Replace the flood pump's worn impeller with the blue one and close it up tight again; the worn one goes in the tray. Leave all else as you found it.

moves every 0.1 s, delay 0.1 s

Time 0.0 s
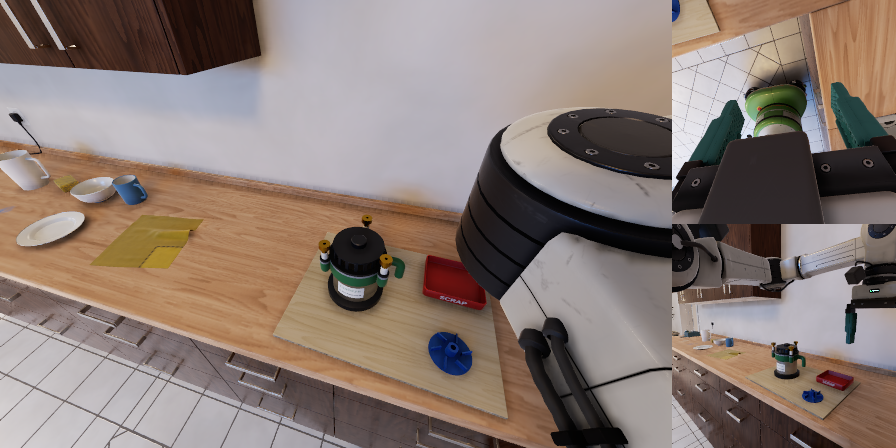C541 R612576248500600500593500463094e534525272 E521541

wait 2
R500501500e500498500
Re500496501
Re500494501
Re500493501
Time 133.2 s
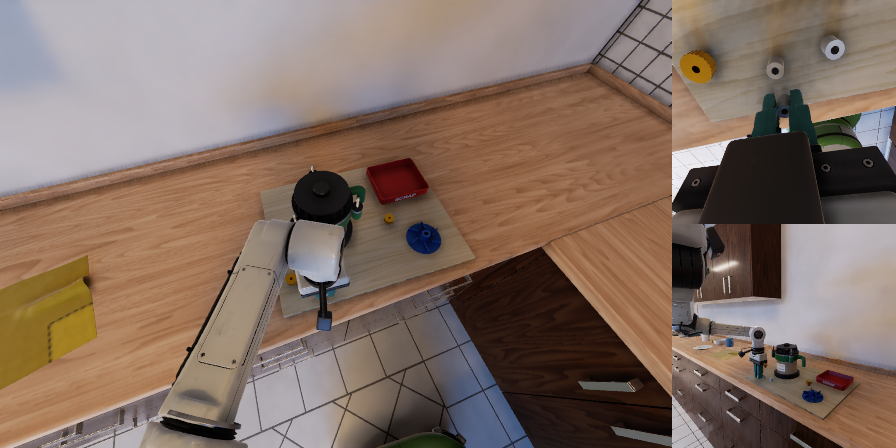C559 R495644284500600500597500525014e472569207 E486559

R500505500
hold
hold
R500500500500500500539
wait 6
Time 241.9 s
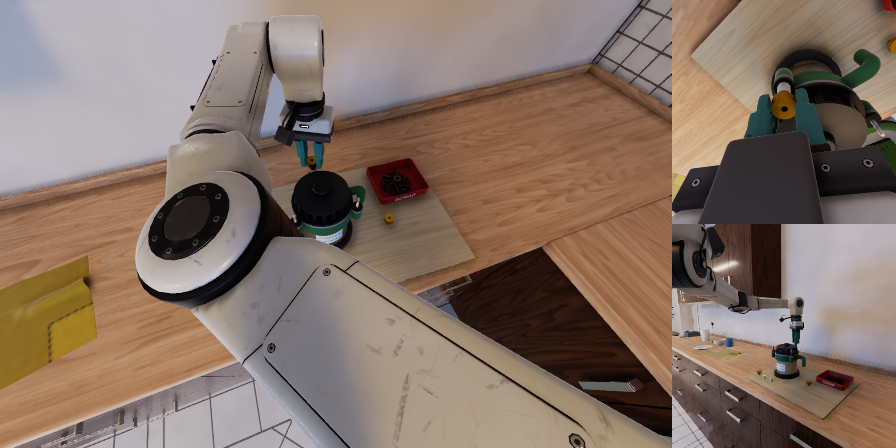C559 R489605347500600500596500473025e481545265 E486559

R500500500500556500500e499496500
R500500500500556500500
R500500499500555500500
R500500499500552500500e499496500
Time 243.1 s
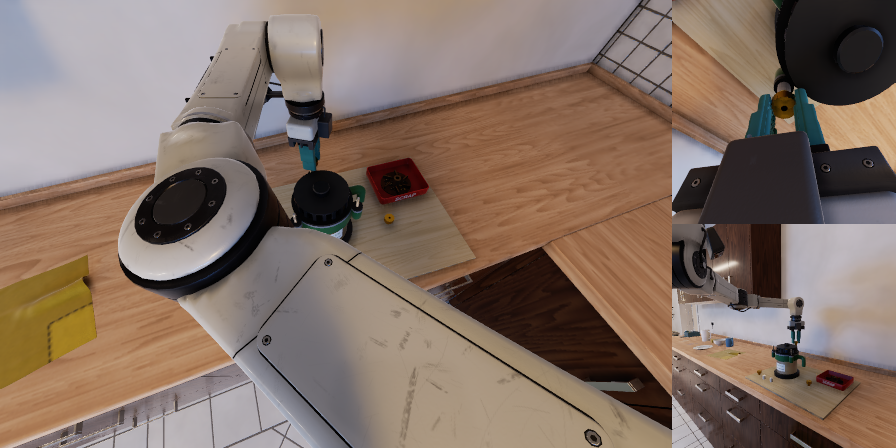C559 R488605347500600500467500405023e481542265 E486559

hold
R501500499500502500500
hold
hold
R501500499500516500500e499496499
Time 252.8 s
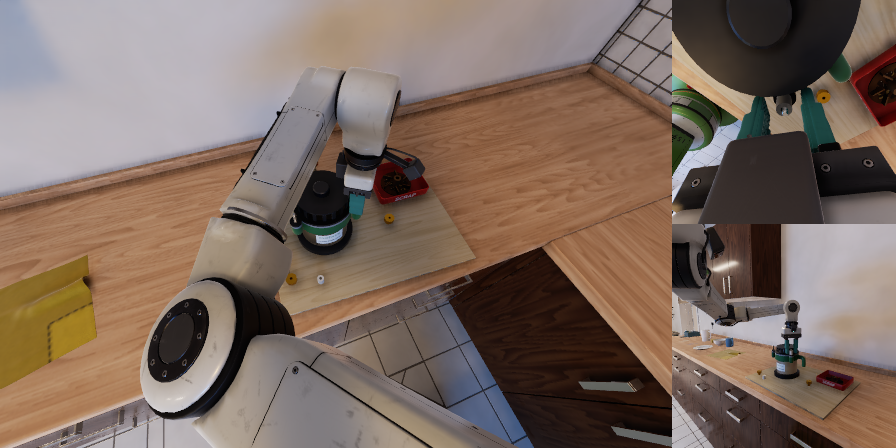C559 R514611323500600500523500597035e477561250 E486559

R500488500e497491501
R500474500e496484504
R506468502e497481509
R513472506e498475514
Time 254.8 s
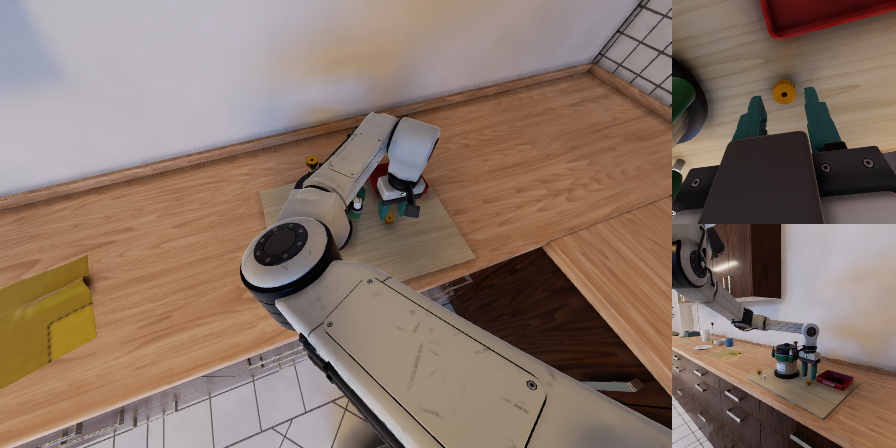C559 R538639334500600500597500524042e492566268 E486559

R500514500
R500509500
hold
R500500500
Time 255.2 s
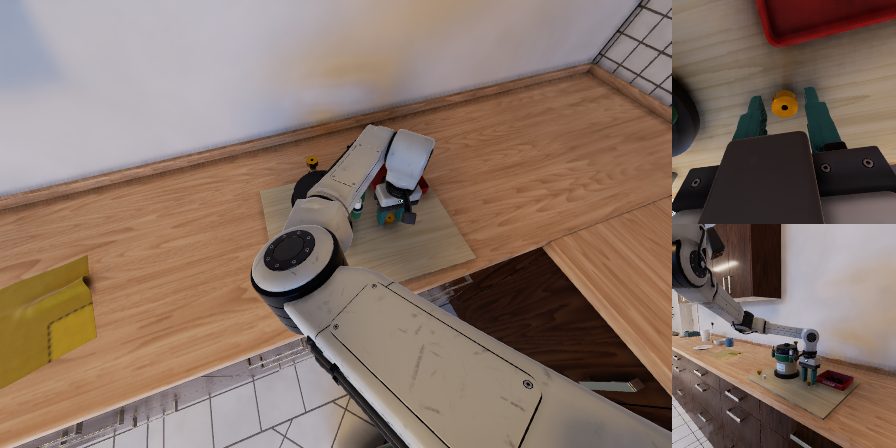C559 R538645334500600500597500524042e493569267 E486559

hold
hold
R500499500500500500460
R500499500500500500460
R500500500500500500460
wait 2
R500499500500500500466
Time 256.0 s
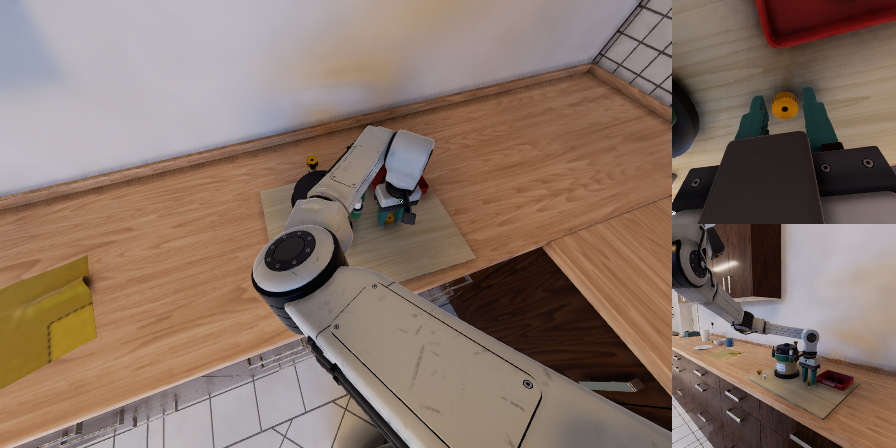C559 R538645334500600500597500524034e493569267 E486559

hold
hold
R500492499500495500500
R500479499500488500500
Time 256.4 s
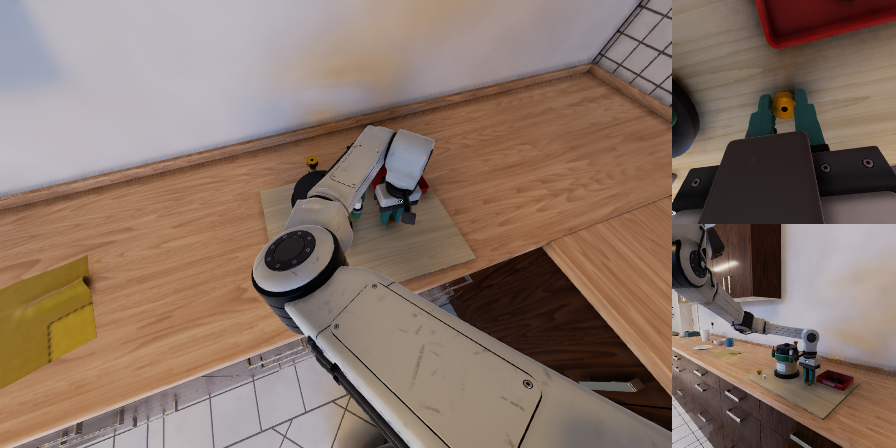C559 R538645335500600500597500524023e493569267 E486559

R497463499500475500500e490486498
R491451496500458500500e486484495
R485444493500446500500e484485490
R481443491500442500500e484487488
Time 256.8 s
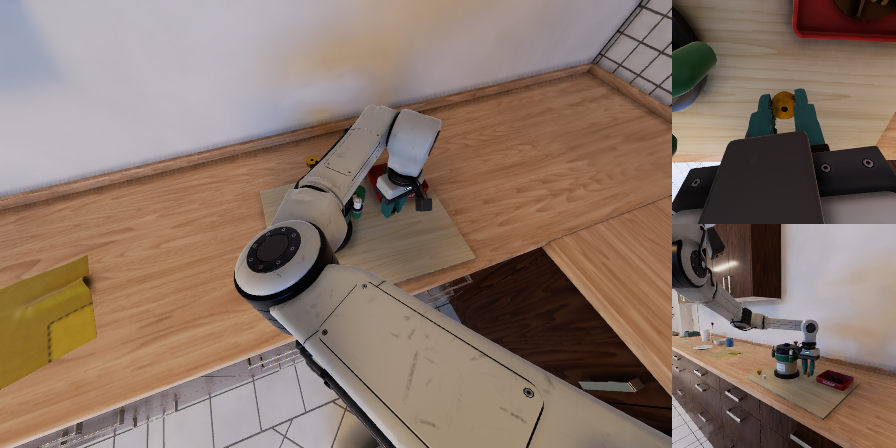C559 R536631334500600500582500558023e489564266 E486559

R478444490500441500500e485487488
R476447488499441500500e486488488
R473454487499443500500e483480486
R470466486500446500500e481480482
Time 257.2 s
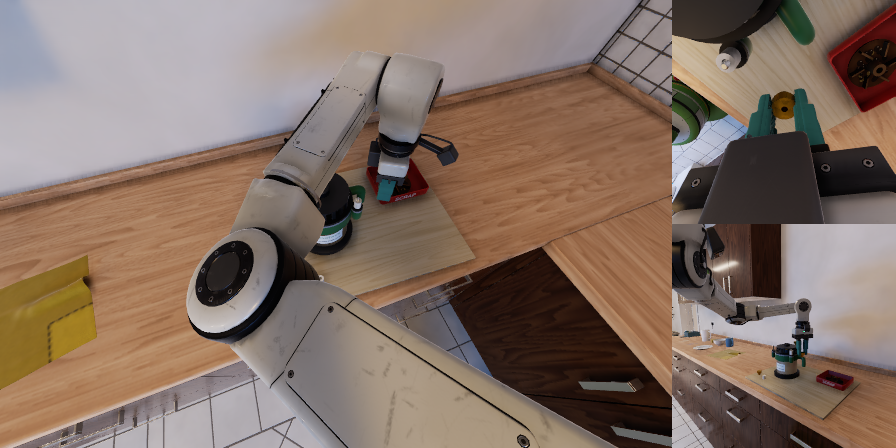C559 R529610330500600501520499598023e483559260 E486559

R471482487500453500500e485491480
R476499489500462500500e492505482
R485506493500475500500e497508488
R493504497500488500500
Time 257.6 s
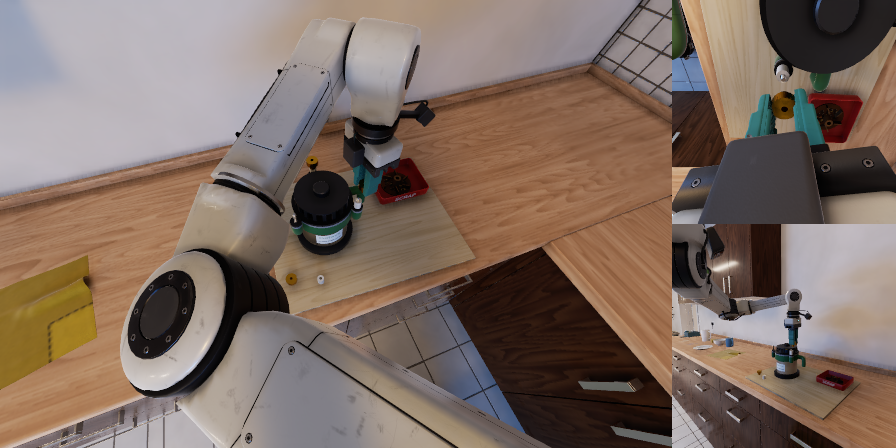C559 R515599324500600500444500583023e477555253 E486559

hold
hold
R501500500
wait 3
R501500500
hold
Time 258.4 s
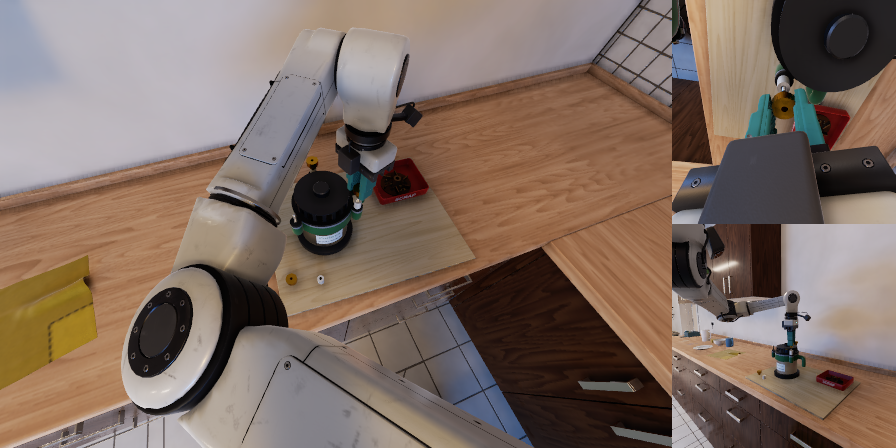C559 R514601324500600500436500577023e476557251 E486559

hold
hold
R500503499
R500507499
R500509500
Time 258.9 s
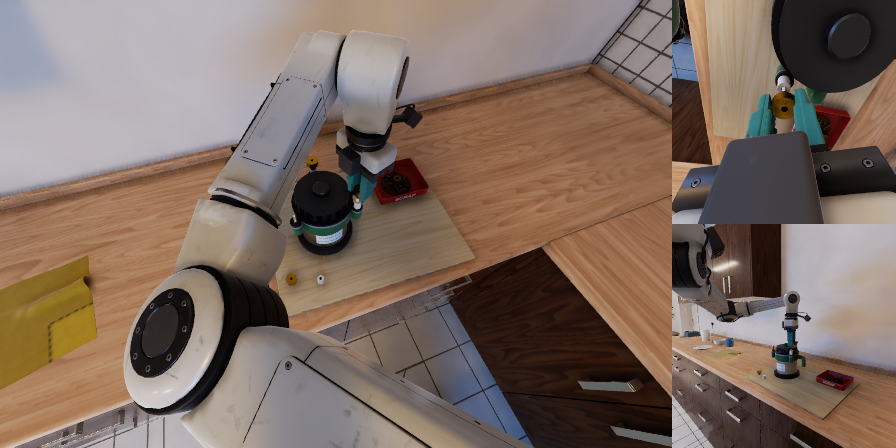C559 R514602323500600500436500577023e477557251 E486559

R500508500500504500500
R500505500500525500500
R501502500500548500500e496489501
R501501500500559500500
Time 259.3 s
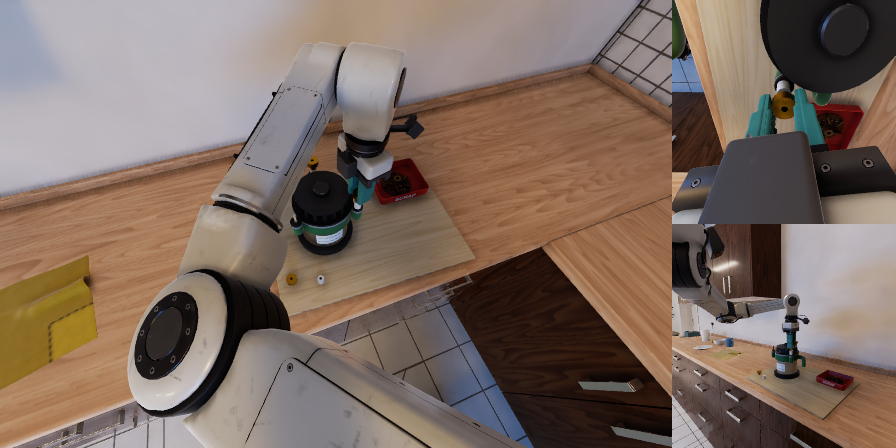C559 R514604324500600500447500585023e477558251 E486559

R501501499500561500500e495486500
R501501499500562500500
R501501499500562500500
R501501499500562500500e498489502
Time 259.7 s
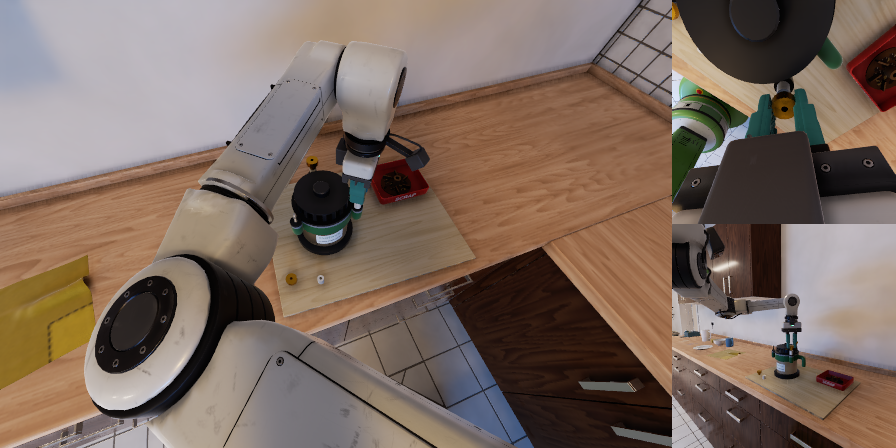C559 R514604324500600500542500591023e475552251 E486559

R501501499500562500500
R501501499500562500500e498488502
R501501499500561500500
R501501499500561500500
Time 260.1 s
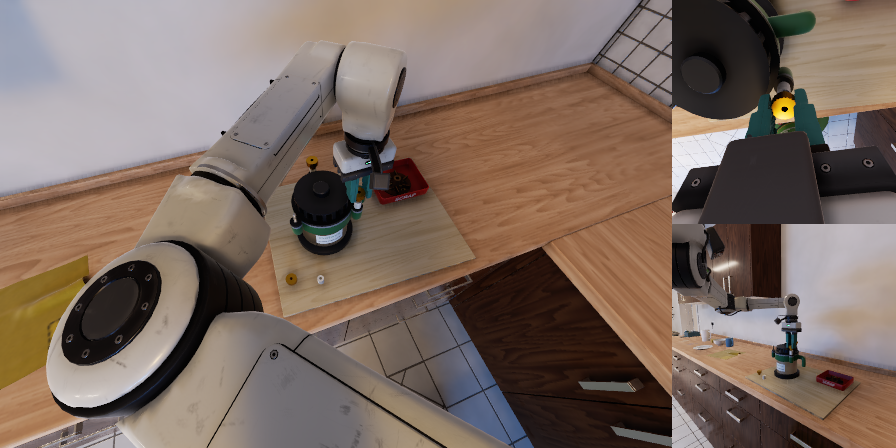C559 R514604324500600500597500523023e474547251 E486559

R501501499500562500500e498491500
R500501499500562500500
R500501499500562500500
R500501499500562500500e499492501
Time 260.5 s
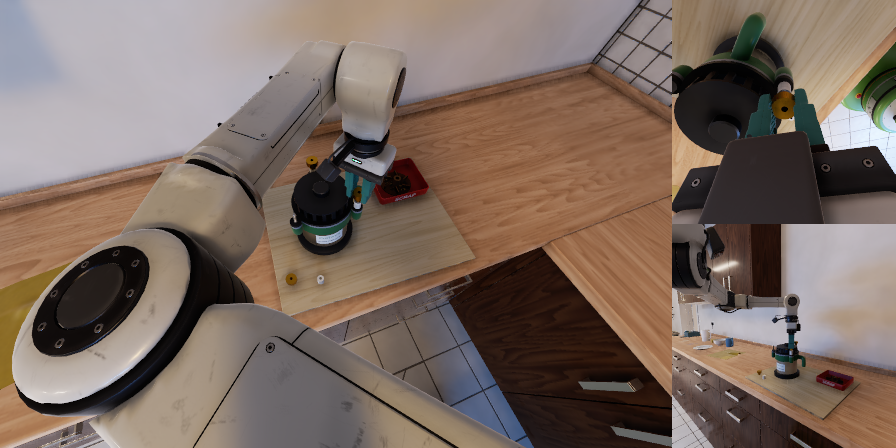C559 R514604324500600500579500439023e473544252 E486559

R501501499500562500500
R500501500500561500500e499492501
R500500500500561500500
R500498500500562500500
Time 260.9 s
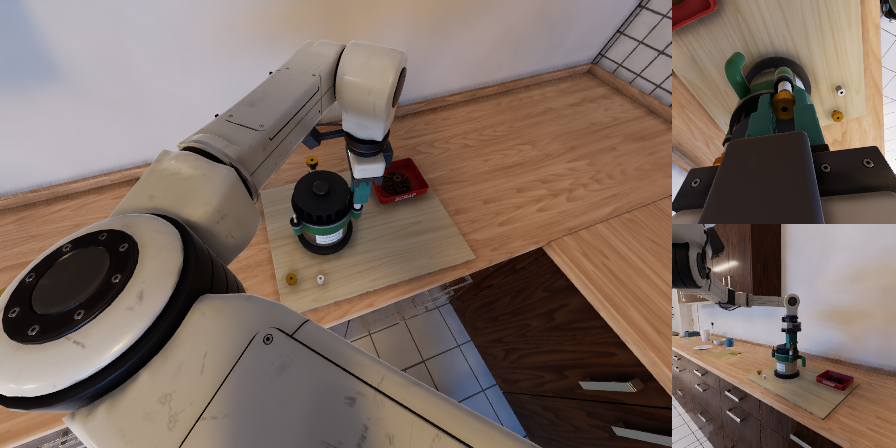C559 R514604324500600500512500401023e473540252 E486559

R500496500500562500500
R500496500500560500500e500503499
R500495500500559500500
R501495500500560500500
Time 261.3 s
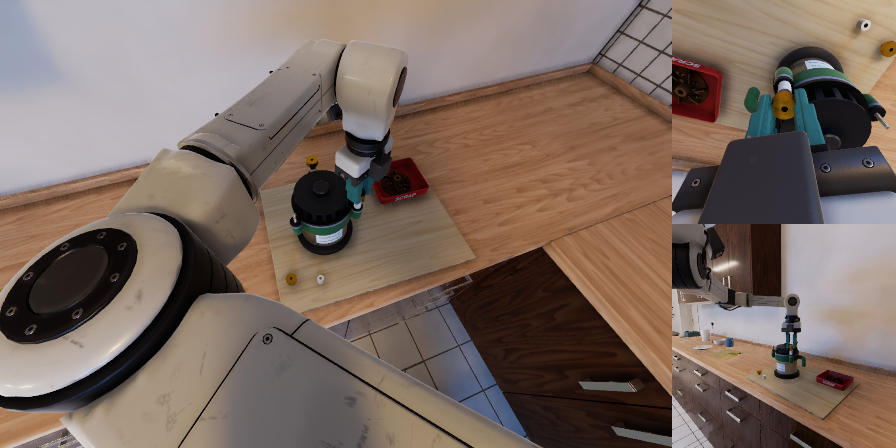C559 R514604324500600500423500436023e473540252 E486559

R501495500500558500500
R501495500500539500500
hold
R500495500500503500500
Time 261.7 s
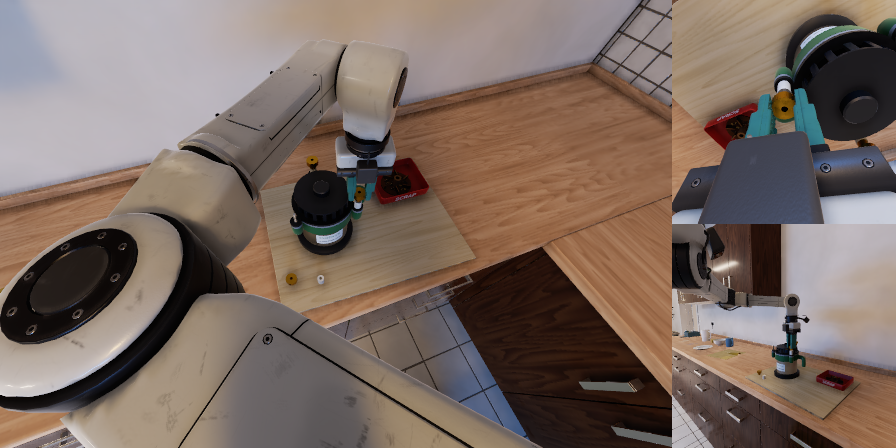C559 R514604323500600500400500496023e473540252 E486559

hold
hold
R501497500500498500510e499497499
R501499499500497500509e500496501
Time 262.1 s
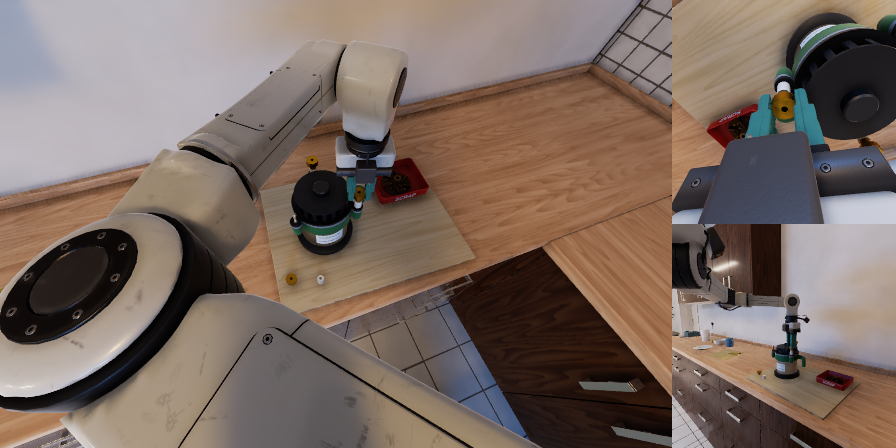C559 R514604323500600500400500498023e473540252 E486559

R501499499500495500500
R501499499500491500500
R500500500500472500500
R499501500500451500500
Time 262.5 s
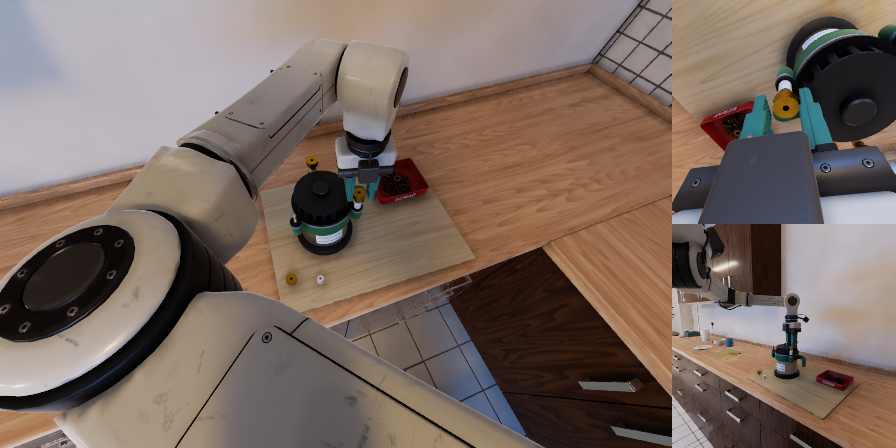C559 R514604324500600500400500491032e473539252 E486559

R500501499500441500500e501506500
R500500499500439500500
R500500500500439500500
R500500500500438500500e501507499
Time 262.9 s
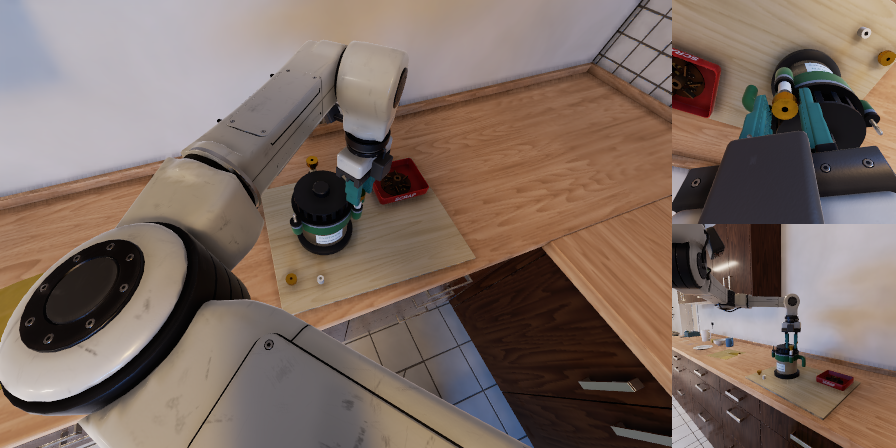C559 R514604324500600500445500416032e473542252 E486559

R500500500500438500500
R500500500500439500500
R500500500500439500500e501508499
R500499499500439500500
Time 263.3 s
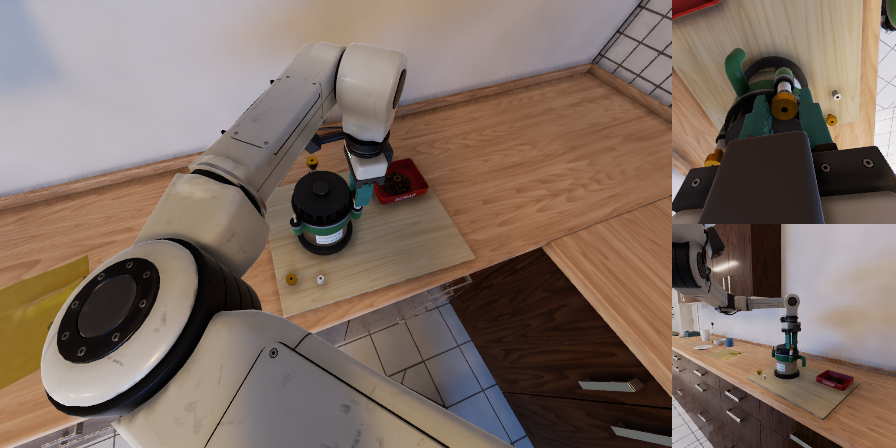C559 R514604324500600500532500405032e474547251 E486559

R500499499500439500500
R500500500500439500500e502509499
R501500500500438500500
R501500500500438500500
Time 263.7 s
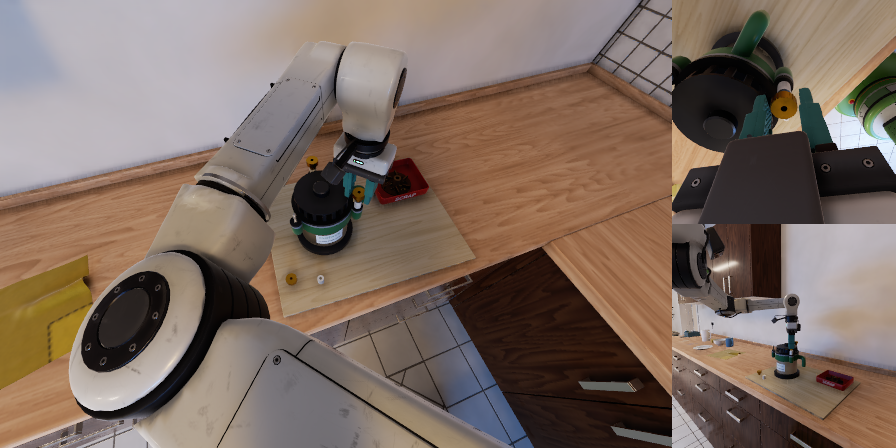C559 R514604323500600500594500466032e474550251 E486559

R500500500500439500500e504511501
R500499500500439500500
R500499500500439500500e504511500
R500500500500439499500
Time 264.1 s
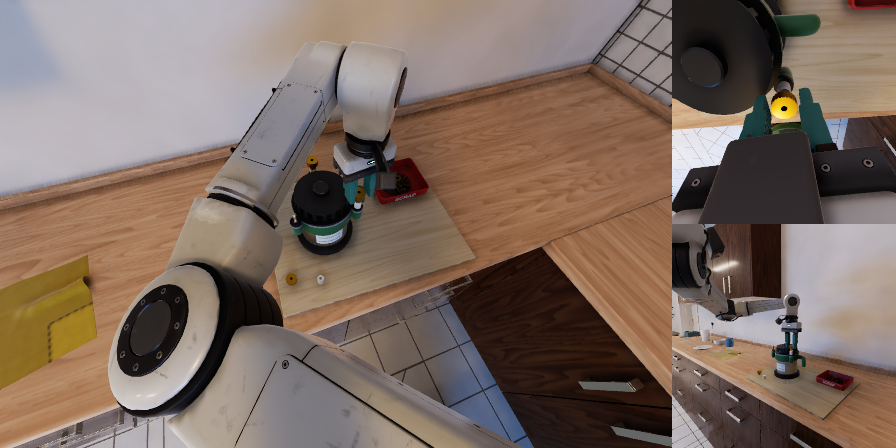C559 R514604324500600500591500542032e476555251 E486559

R500500500500439500500e505513500
R500500499500438500500
R501499500500439500500e506514500
R500500500500439500500
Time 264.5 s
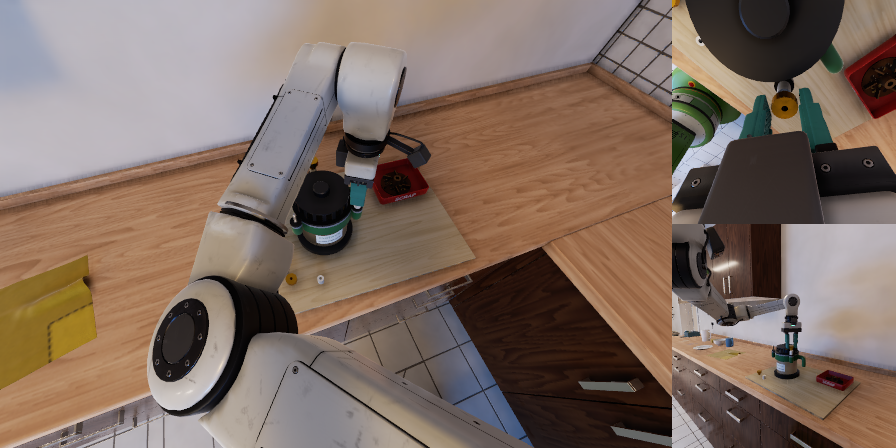C559 R514604323500600500512500599032e478561251 E486559

R500500500500439500500e508515501
R501500500500443500500
R501499500500464500500
R500500500500486500500
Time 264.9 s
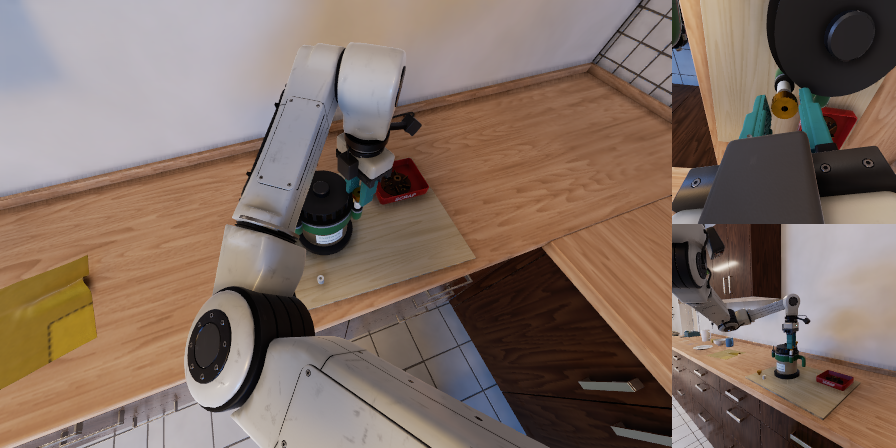C559 R514604324500600500435500576032e481568251 E486559

hold
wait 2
R500499499500500500468
hold
hold
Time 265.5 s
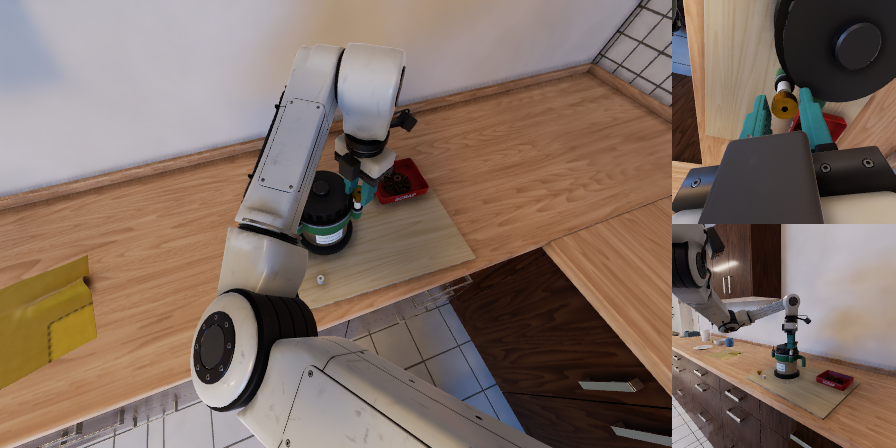C559 R514604324500600500431500572032e482569251 E486559

R501500500
hold
hold
R501500500500514500500e490481500
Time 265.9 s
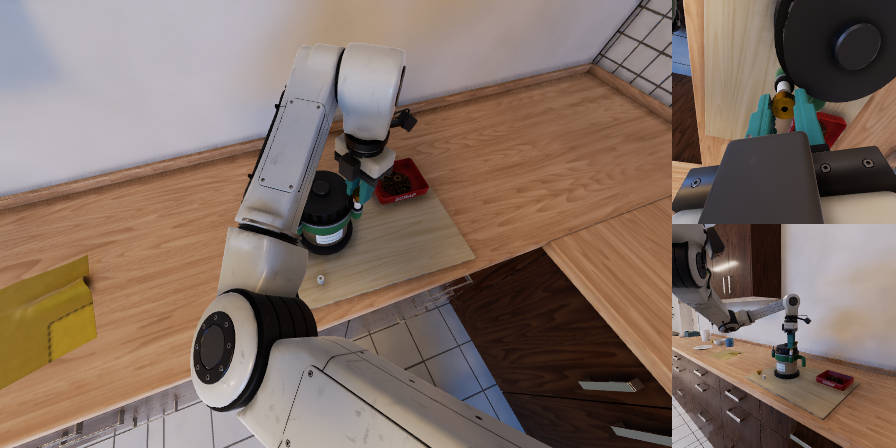C559 R514604324500600500430500572023e482569251 E486559

R501500500500538500500e482463500
R500500500500555500500e485466500
R501500500500560500500
R501500500500561500500e495486501
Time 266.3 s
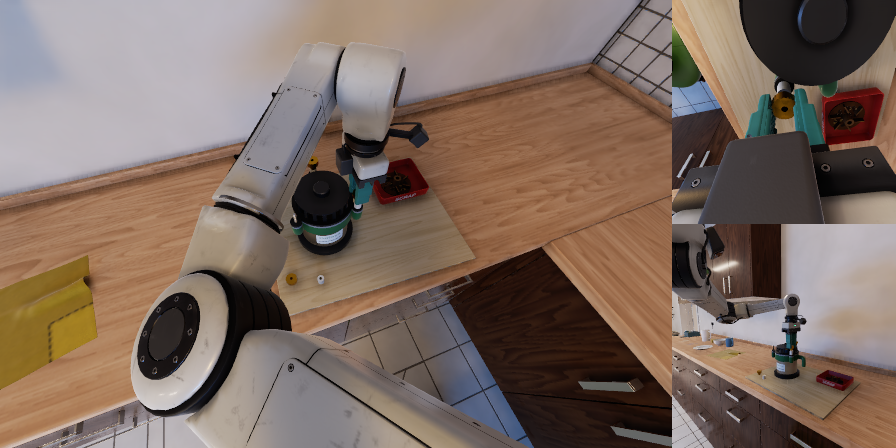C559 R514604324500600500481500598023e477559251 E486559

R501500500500561500500
R501500499500561500500e495485500
R501500499500561500500
R501500499500562500500
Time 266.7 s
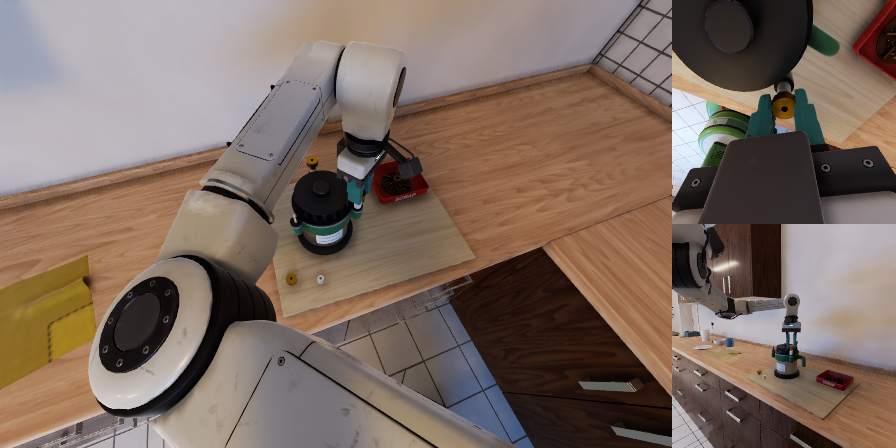C559 R514604324500600500565500576023e475552251 E486559

R501500499500562500500e497490500
R501500499500561500500
R501500499500561500500e497490499
R501500499500562500500
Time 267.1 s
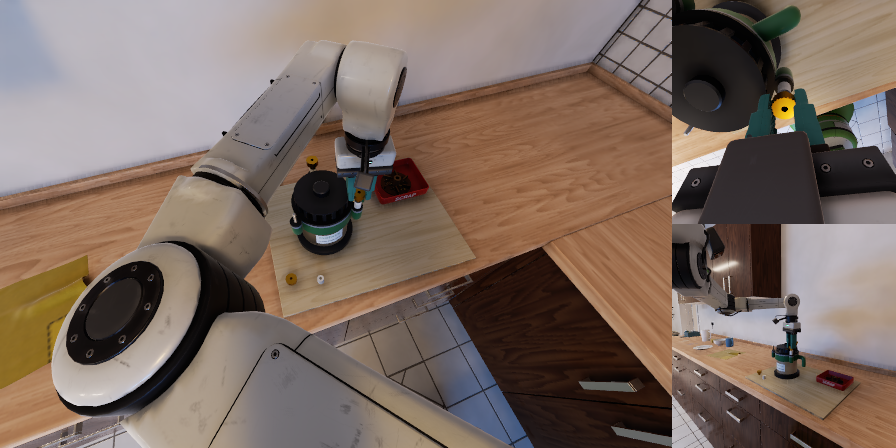C559 R514604324500600500600500497023e474548251 E486559

R501500499500562500500
R501500499500561500500e498491500
R500500499500561500500
R500500499500561500500
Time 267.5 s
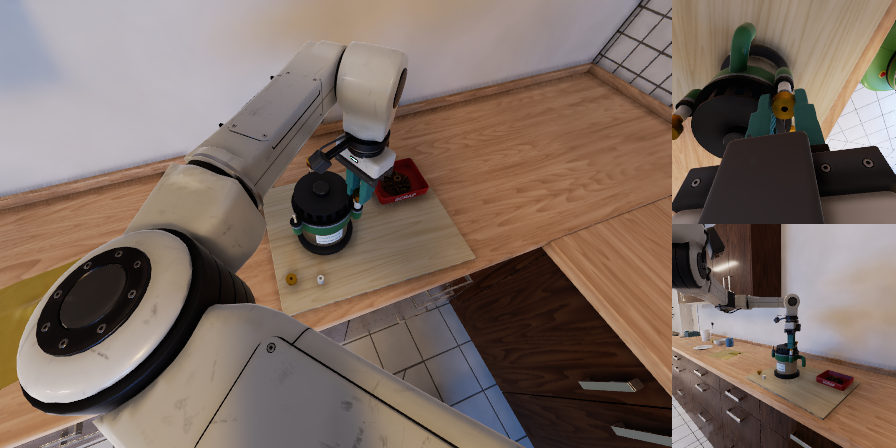C559 R514604324500600500568500427023e473544252 E486559

R500500499500560500500
R500500499500559500500
R500500500500560500500
R500500500500561500500
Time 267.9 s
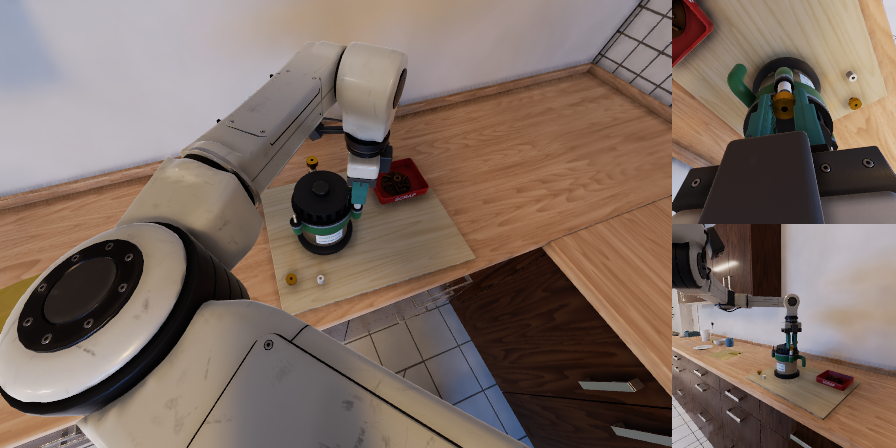C559 R514604324500600500487500401023e473542252 E486559

R500500500500561500500e499494500
R500500500500561500500
R500500500500562500500e499491501
R500500500500550500500
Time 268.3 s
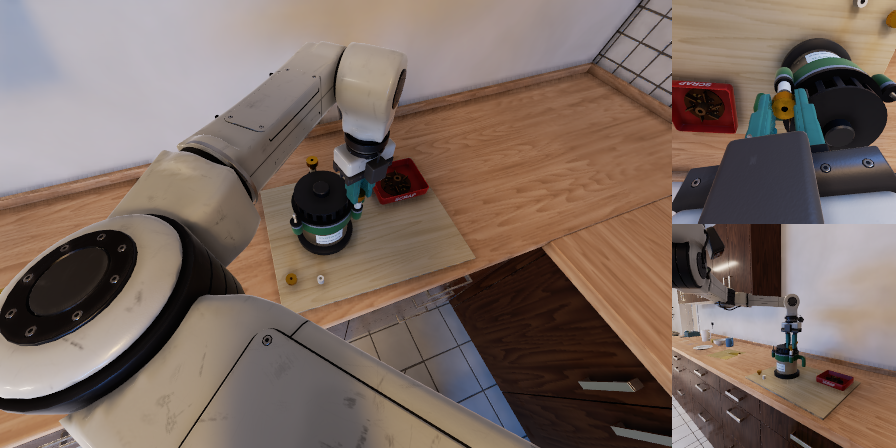C559 R514604324500600500409500458023e473540252 E486559

R500500500500527500500
hold
hold
hold
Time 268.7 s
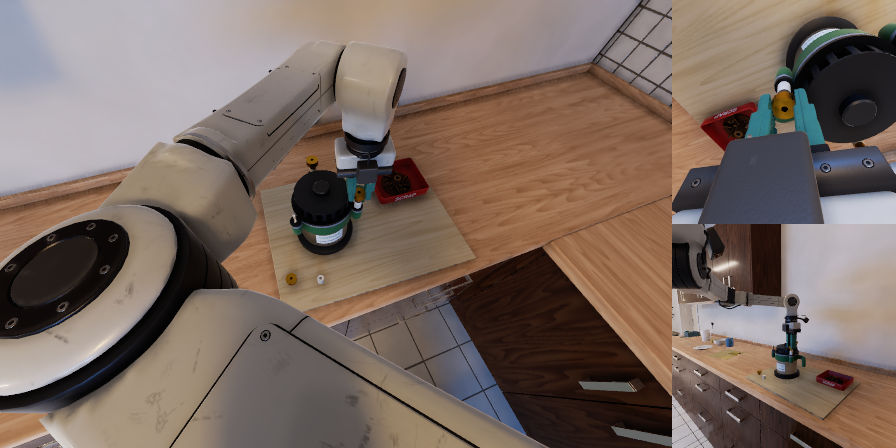C559 R514604324500600500400500492023e472538252 E486559

R500500500500498500510
R501500500500497500509
R501500500500495500500
R500500500500491500500
R500500500500472500500
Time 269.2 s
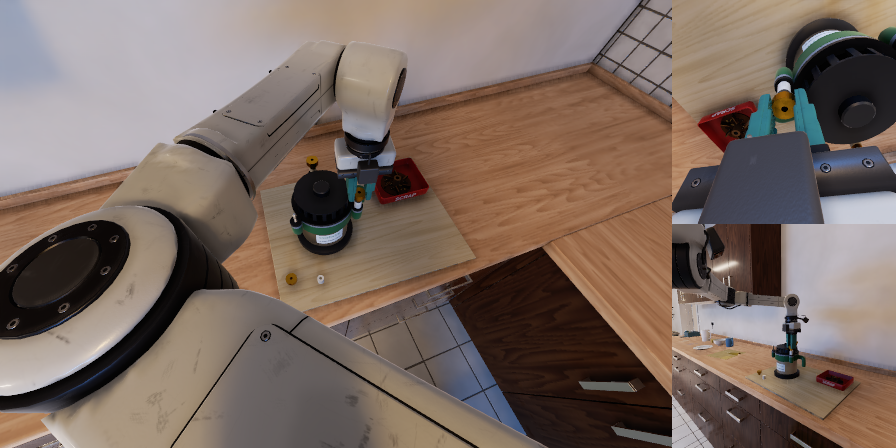C559 R514604324500600500401500488023e472538252 E486559

R500500500500451500500e501505500
R500500500500441500500
R500500500500439500500e501505500
R500500499500439500500
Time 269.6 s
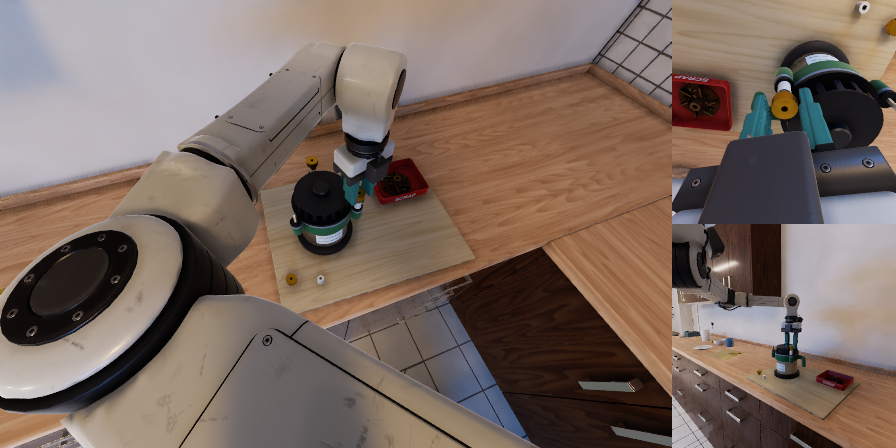C559 R514605324500600500425500434032e473541252 E486559

R500499499500439500500
R501500500500439500500e501506500
R501500500500439500500
R500499500500439500500
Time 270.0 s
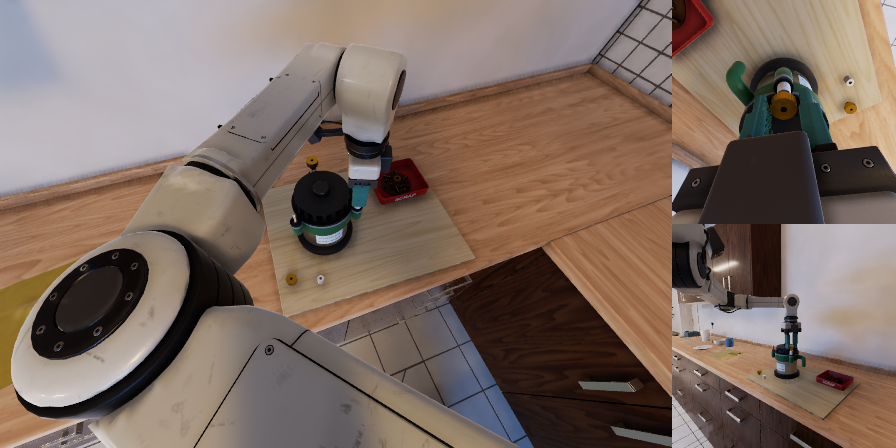C559 R514605323500600500505500400032e473544251 E486559

R500499500500439500500e502509500
R500500500499439500500
R500500500500439500500e502508500
R500500500500438500500
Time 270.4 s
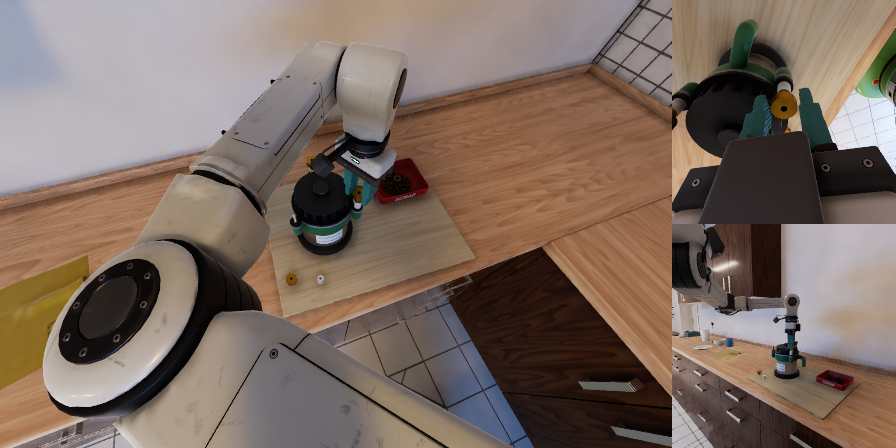C559 R514604324500600500581500441032e474548251 E486559

R500499500500438500500e502509499
R501500500500439500500
R500500500500439500500e503510500
R500500499500439500500
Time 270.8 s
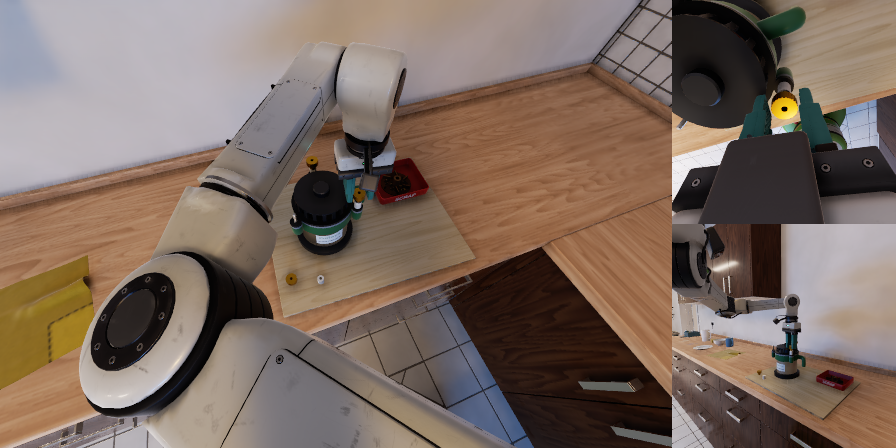C559 R514604324500600500596500527032e475552251 E486559

R500499499500439500500
R501499500500439500500e504512499
R500500500500439500500
R500500500500439500500e505513500
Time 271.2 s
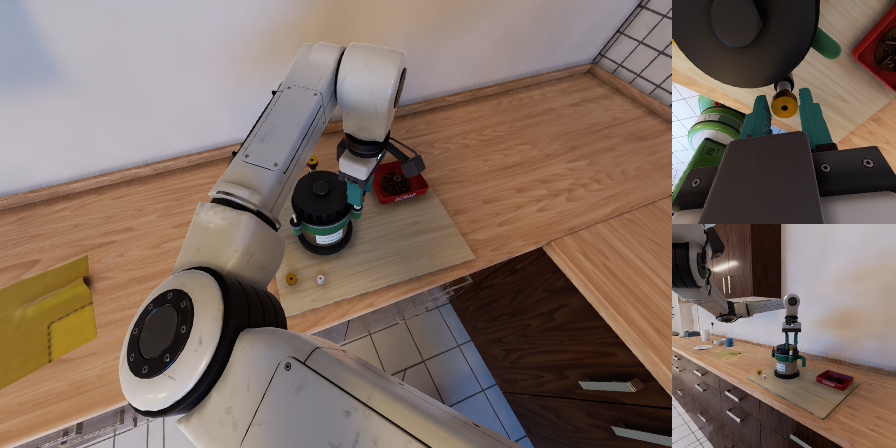C559 R514604323500600500539500592032e476557251 E486559

R500500500500439500500
R500500500500439500500e506514500
R501500500500443500500
R501500500500464500500
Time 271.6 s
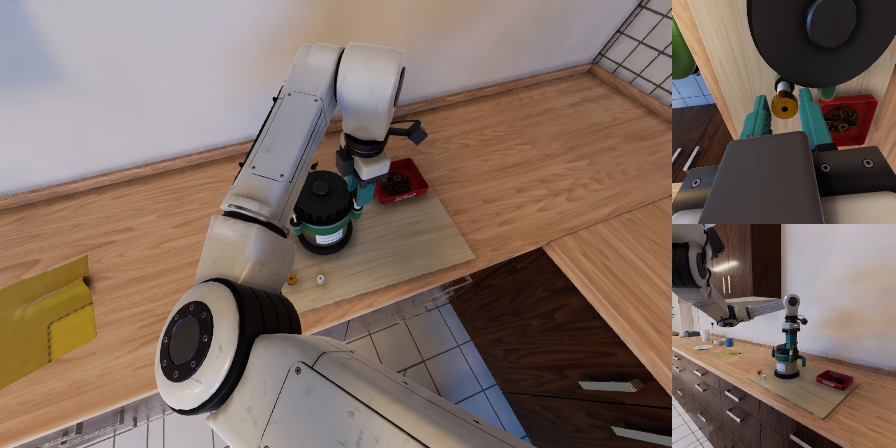C559 R514604323500600500452500588032e479563251 E486559

R501499500500487500500
hold
hold
R500500500500500500500
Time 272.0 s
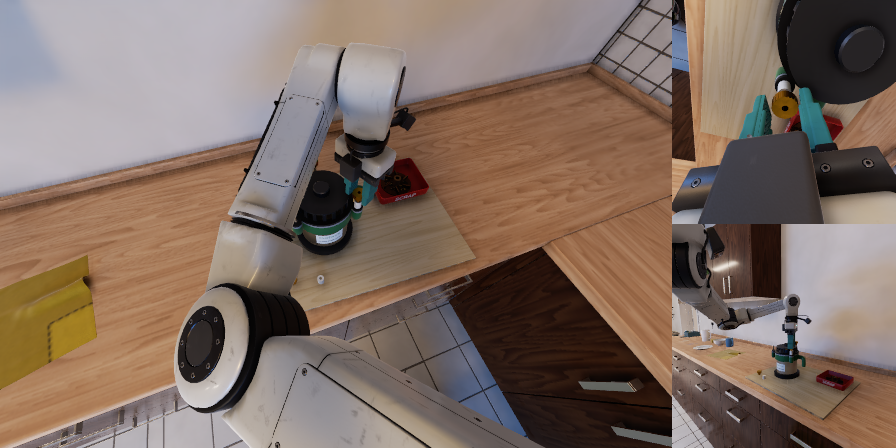C559 R514604324500600500427500569032e480566251 E486559

R500500499500500500468
hold
hold
hold
hold
